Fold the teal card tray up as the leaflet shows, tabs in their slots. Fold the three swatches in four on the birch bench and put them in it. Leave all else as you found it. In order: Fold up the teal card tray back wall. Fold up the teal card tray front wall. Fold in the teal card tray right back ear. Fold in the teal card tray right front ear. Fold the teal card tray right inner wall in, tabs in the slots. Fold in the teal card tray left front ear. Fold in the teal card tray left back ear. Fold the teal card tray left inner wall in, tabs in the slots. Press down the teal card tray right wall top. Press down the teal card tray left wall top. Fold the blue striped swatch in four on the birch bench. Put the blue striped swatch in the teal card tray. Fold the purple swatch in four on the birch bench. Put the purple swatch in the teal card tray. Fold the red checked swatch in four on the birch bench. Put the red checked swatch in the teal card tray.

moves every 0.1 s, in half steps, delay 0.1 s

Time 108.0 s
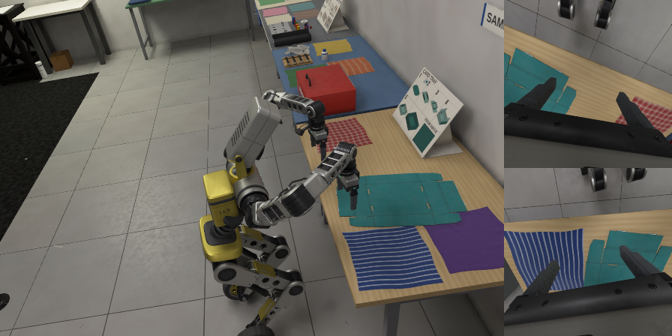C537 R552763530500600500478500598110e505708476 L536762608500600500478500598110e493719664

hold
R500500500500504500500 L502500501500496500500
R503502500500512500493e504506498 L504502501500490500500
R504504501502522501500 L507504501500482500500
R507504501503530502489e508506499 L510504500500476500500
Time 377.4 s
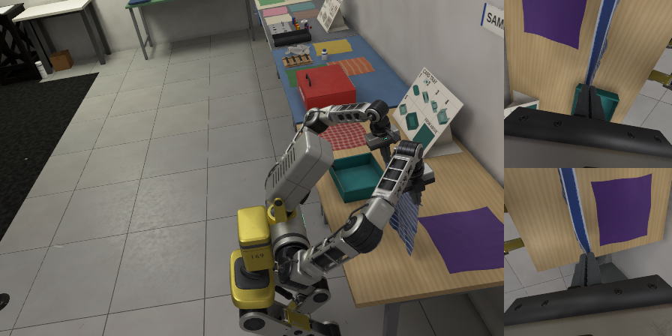C537 R599734486520598506597479512002e543704431 L592734544521598499403520489002e535710592

R527500501501500493500 L526500506502500491500
R543504504500500490500 L542504508503500490500
R552510505500500487500 L551510507503500487500
R550516504500500487500 L549516506503500487500
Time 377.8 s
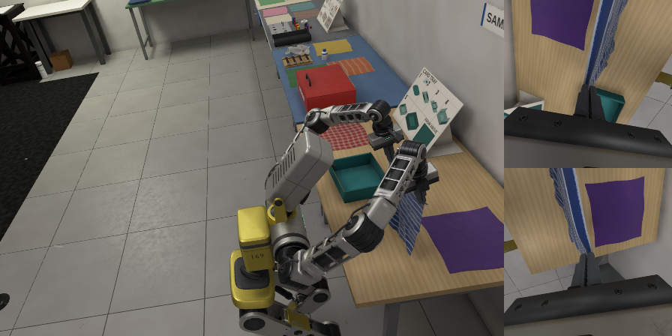C537 R606734487526596507596473512002e545705433 L599735545527596500404527489002e537711591

R539520503500502490500 L539520506500500490500e506506499
R516526500 L518526504
R494532498500500500500 L494532501502498501500
R473536496499500504500 L473536499501498506500
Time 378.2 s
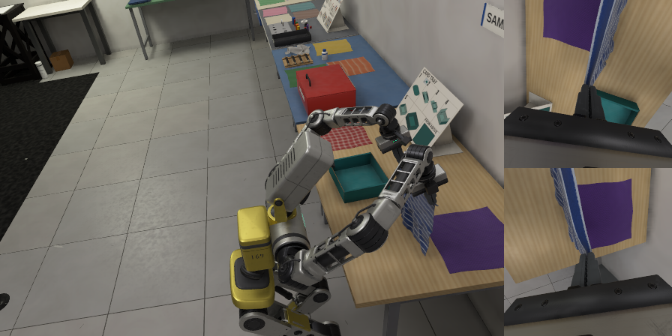C537 R612740487531595507594468511002e547707432 L605740546532595500406532489002e537713592

R458542495498500509500e488498470 L457542496498500509500
R447544493500500510500e483498466 L447546496500500510500
R439548493500500510500 L440546495500500510500
R436550490500500510500 L437548493500500510500
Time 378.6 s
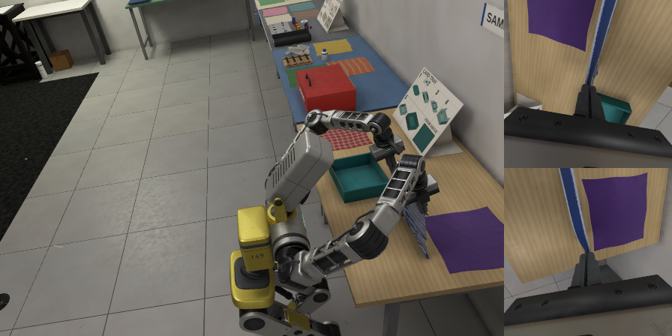C537 R602749486526596507596474512002e544708425 L595749545526597500404526489002e535716598

R435550492497500510500 L435550495500500510500
R435550492497500513500 L435552495498500512500
R435552492499502514500 L434552493499500514500e487510523
R435554492499502514500 L435552495499500514500e489508520
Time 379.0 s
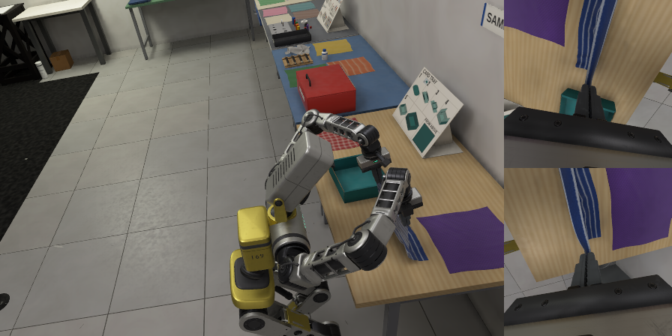C537 R589760485518598506598482512002e542709418 L581760543519598499402519489002e532719604

R436552490497500513500 L438550494499500514500e493512518
R442550492497500513500 L443550495499500514500e496514515
R449544493498500512500 L450544496500500513500
R461532494498500509500 L461532497500500510500
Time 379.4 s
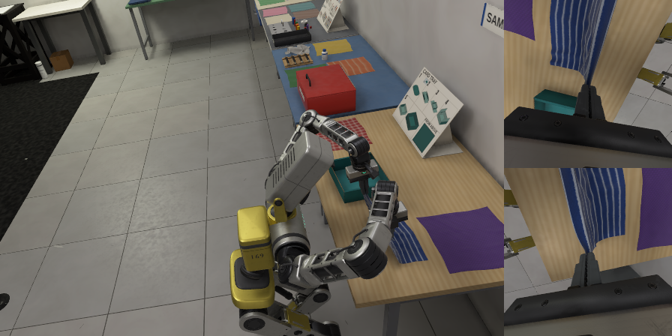C537 R576771483509599505599491512002e542711414 L569771542509600498401509488002e531721607

R475520496498500506500 L476520498
R487510497499500504500e497498500 L487510500
hold
hold
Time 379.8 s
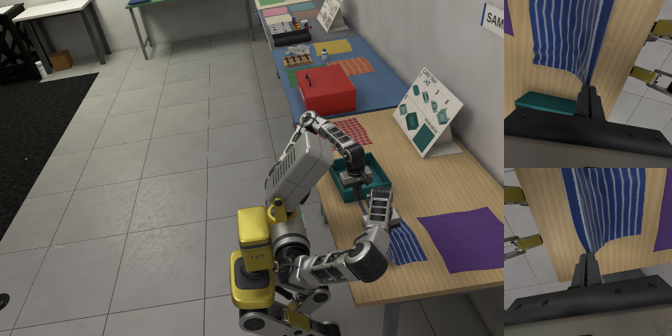C537 R572774482505600504599494512002e541711414 L564775541506600497401506489002e531722608

hold
R510500497 L510500500
R521500499 L521500499500498503500
R533506501499500502500 L534504502
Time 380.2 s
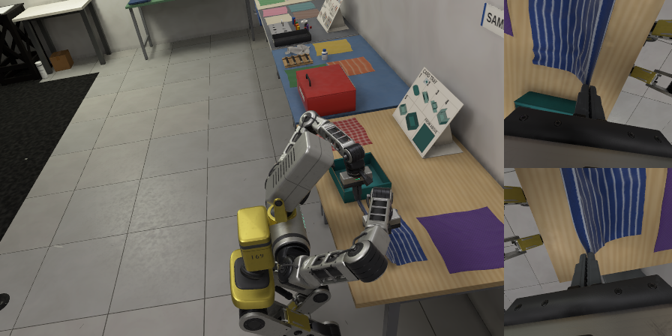C537 R573774482505600504599494512002e542712414 L566775541506600497401506488002e532722607

R543512504499500504500 L545510505500500503500
R550524504499500507500 L551524507501500506500
R555538505498500509500 L553540507500500510500
R556548506498500509500e538524533 L556548506498500509500e532522482
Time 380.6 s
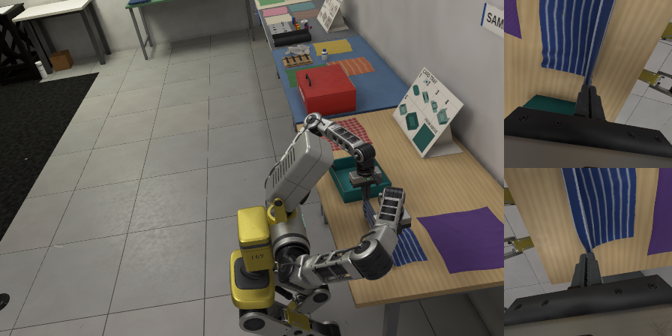C537 R583778483501600504599499512002e549716419 L576778542502600497401501488002e538726604

R556550506498500509500 L558550508499500507500e531522481
R557550505 L556552506501500506500e532526479
R557550505499500504500 L556552506499500504500e532528479
R553546507499500504500 L555546508499500504500
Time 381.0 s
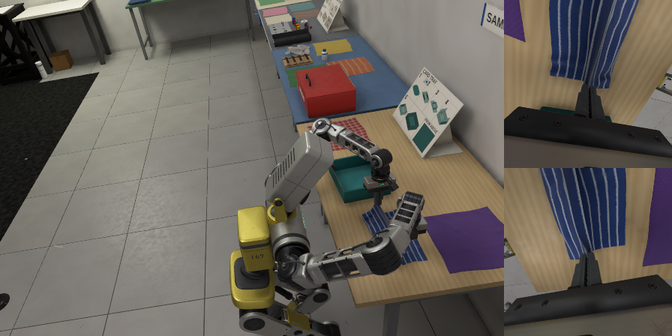C537 R595789485495600503599504512002e557723427 L588789543496600496401495488002e545731600

R549540506500500503500 L551540507
R543532504 L545532505500500503500
R537524501500500500500 L537524504
R526520503 L525520504
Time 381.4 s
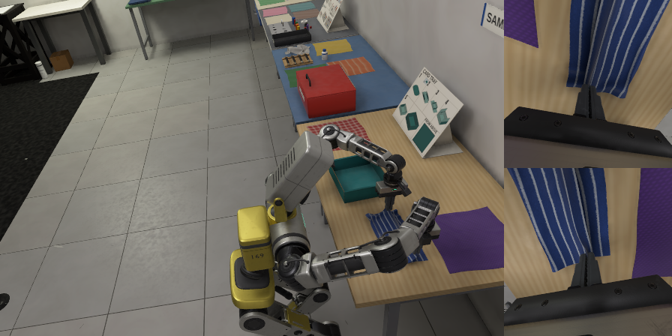C537 R606797486493600503599507512002e562729432 L598797545493600496401492488002e550736595

R512518502 L512518504
R500516500 L502516501
R496514499 L496516499
R497508498
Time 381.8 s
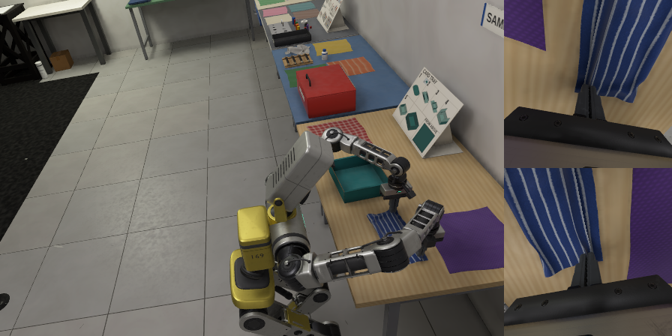C537 R608801486493600503599507512002e563731433 L601801545493600496401493488002e551738595

R498502499
hold
R500500500
R500500500498500499500 L500502500501500498500
R503506500499500492500 L502506501502500491500
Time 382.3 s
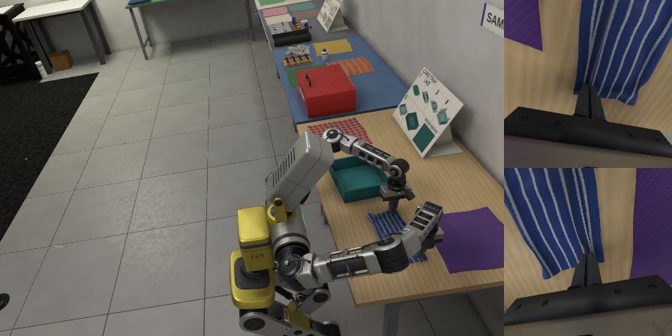C537 R607802486493600503599507512002e563731433 L600802545493600496401493488002e551738595

R503510500501500486500 L503508502501500486500
R503508500 L503508502
R504506498501500498510 L503506500500500497510
R507504501 L507506501
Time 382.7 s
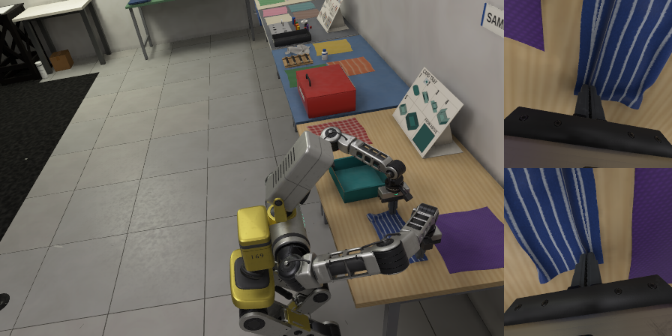C537 R608803486500600504599500512002e563731431 L601803545501600496401500488002e550738597

R509502502500500500506 L509506502502500501508
R509500502 L509502502
R509500502500500500506 L508502499500500500506
R509500502 L508502499
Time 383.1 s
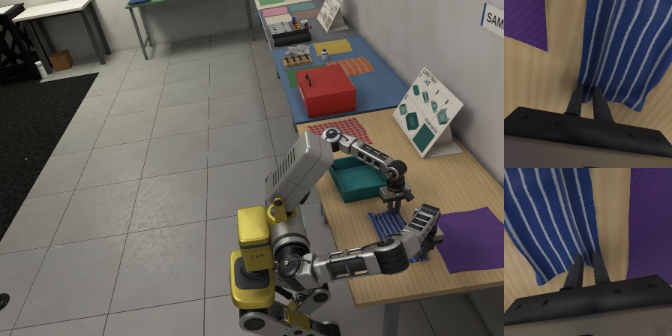C537 R610804486500600504599500512024e563732432 L603804545500600497401500488024e551739596

R507500501500500500503 L507502501
R504500501
R502498501 L503502500
R502490501 L503492500
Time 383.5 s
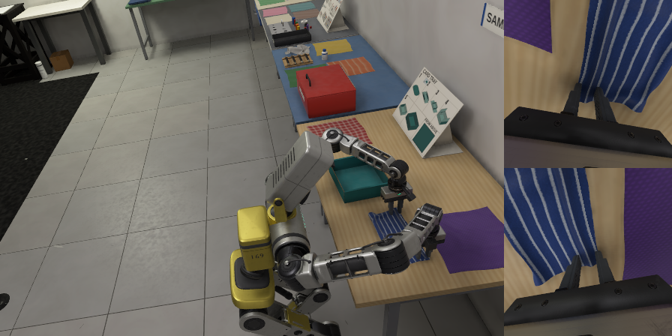C537 R611804487500600504599500512027e564732433 L604804545500600497401500488024e551739595

R502480501500500500503 L503480500500500500506
R497466500 L498466499
R496460499 L496460499
R497474498 L496474499
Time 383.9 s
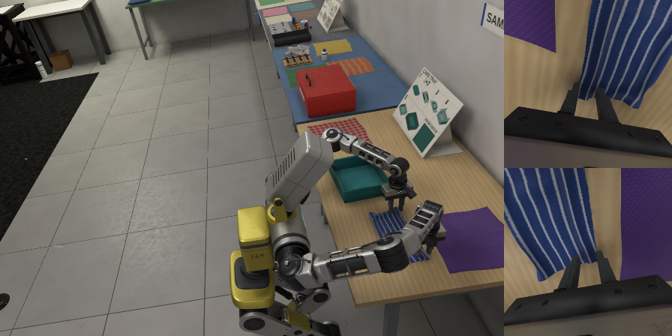C537 R611798487500600504599500512030e563729433 L604798545501600497401500488030e550736595

R500492500
L500500500
hold
hold
